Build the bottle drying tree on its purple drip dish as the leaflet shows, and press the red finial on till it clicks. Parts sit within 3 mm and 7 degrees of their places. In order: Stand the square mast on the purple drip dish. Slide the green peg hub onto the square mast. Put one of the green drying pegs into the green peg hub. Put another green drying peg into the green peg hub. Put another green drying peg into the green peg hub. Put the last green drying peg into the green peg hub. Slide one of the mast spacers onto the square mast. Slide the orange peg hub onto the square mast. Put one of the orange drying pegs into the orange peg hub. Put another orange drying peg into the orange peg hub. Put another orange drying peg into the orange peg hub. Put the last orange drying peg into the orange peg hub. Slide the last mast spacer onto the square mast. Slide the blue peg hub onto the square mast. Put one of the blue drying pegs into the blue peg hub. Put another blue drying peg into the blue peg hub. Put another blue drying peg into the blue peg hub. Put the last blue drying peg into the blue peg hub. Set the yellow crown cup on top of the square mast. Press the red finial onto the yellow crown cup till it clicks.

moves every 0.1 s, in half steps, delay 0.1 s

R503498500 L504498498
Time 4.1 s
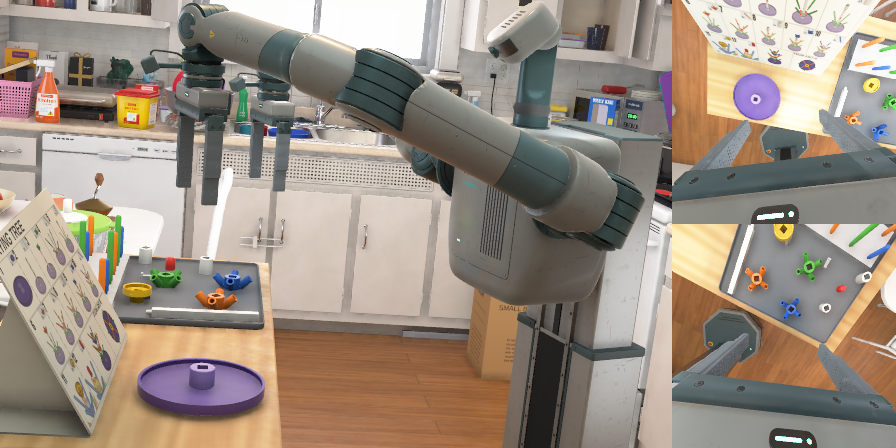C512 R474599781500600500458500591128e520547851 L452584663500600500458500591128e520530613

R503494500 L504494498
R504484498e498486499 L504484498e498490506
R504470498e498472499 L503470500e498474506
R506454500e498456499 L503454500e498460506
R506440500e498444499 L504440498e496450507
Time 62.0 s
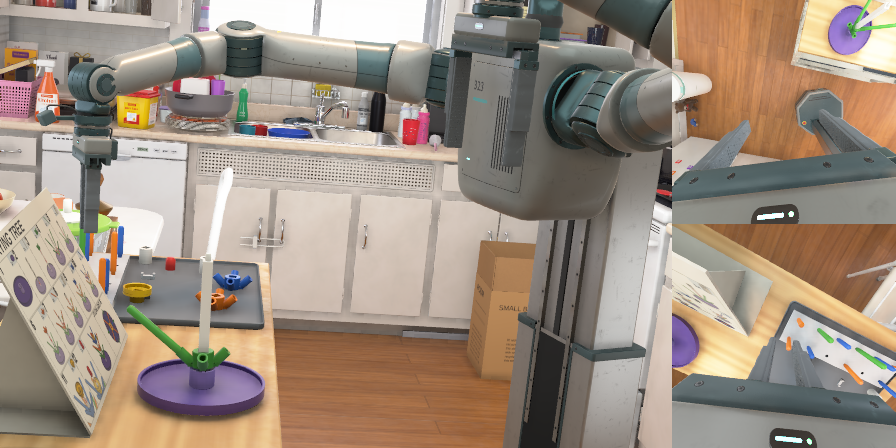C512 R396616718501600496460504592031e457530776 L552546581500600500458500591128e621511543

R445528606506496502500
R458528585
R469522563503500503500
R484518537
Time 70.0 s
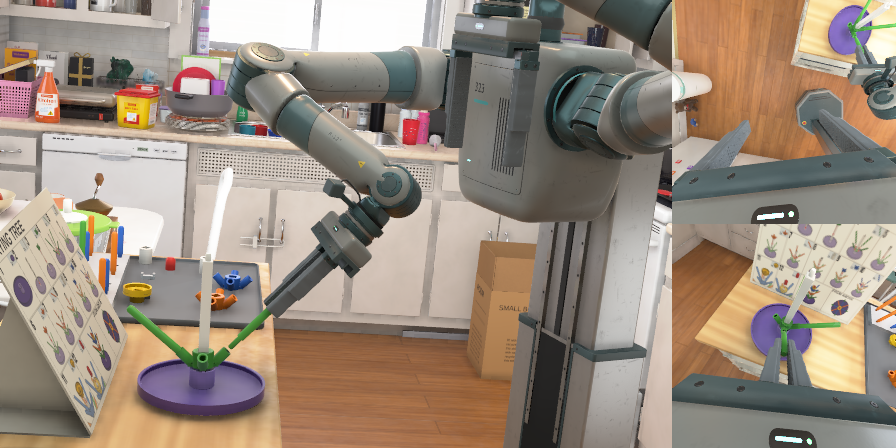C512 R486622639434574490471487595012e473537697 L552546580500600500458500591128e620511543

R482518500498500499500
R482520500
R483518501
R487512502
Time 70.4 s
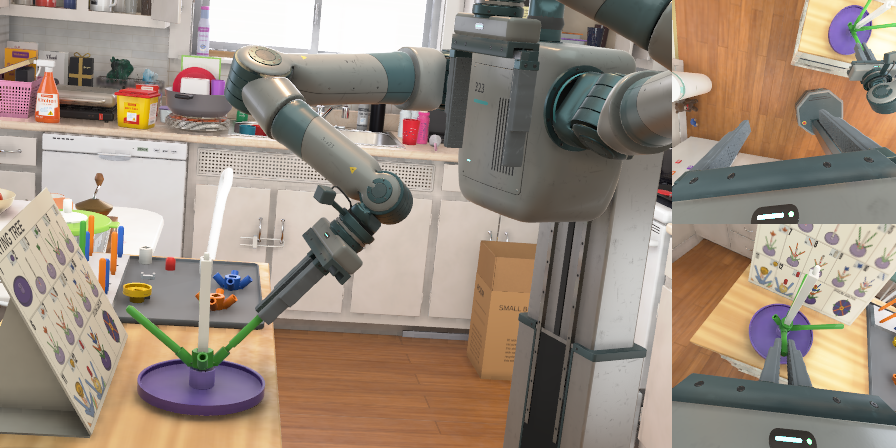C512 R482625639434574490471487595012e472539699 L552546580500600500458500591128e620511543

hold
hold
R500500503
hold
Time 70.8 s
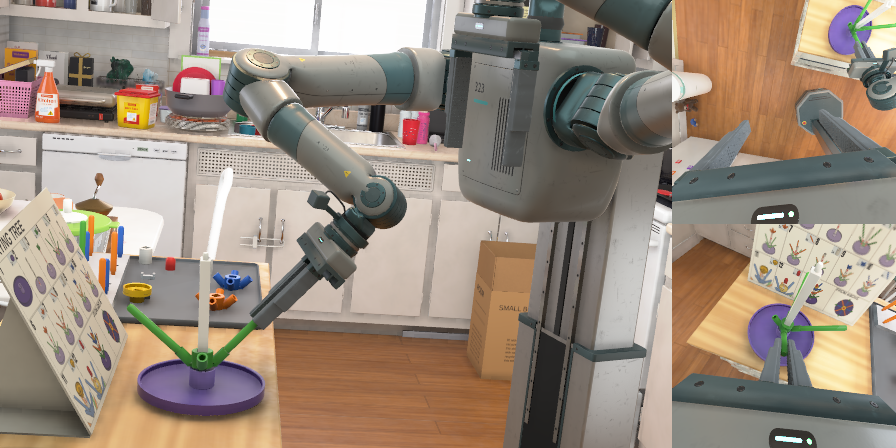C512 R481627639434575490471488595012e471540700 L552546580500600500458500591128e620511543

hold
R500498503500500500517
hold
hold
hold
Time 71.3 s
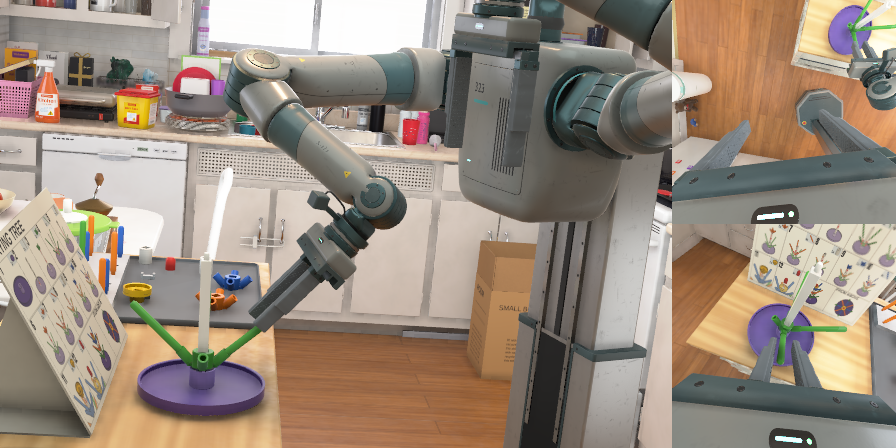C512 R481627639434575490471488595029e471540700 L552546580500600500458500591128e620511543

hold
hold
hold
hold
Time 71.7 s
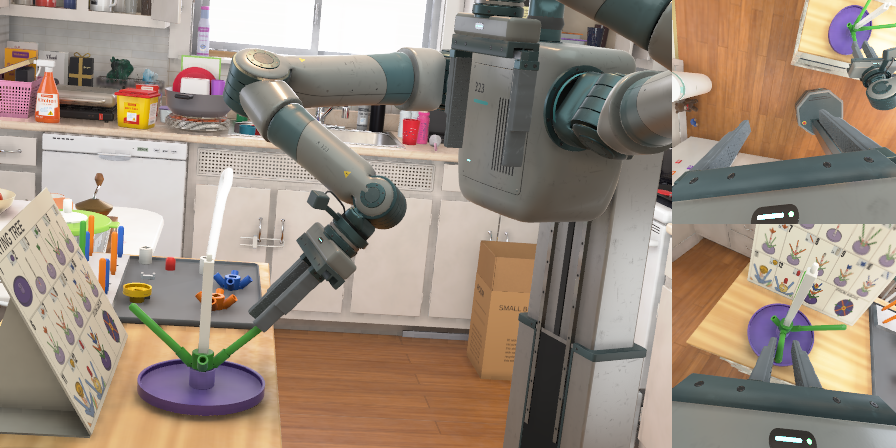C512 R481627639434575490471488595029e471540700 L552546580500600500458500591128e620511543

R517482505
R533462508e509476484
R545446513
R541440523502500501504
R521442543
